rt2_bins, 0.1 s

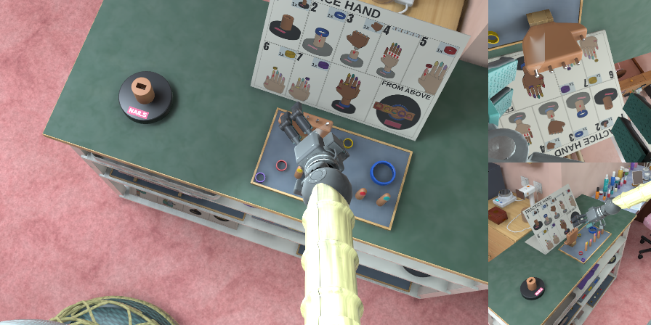R 794 -202 197, 62 39 -68, 2 86 51, 112. Camera 387 -281 1343, 23 14 -96, 51 -86 0

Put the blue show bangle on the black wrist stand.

0 143 123 135 155 133 96 0
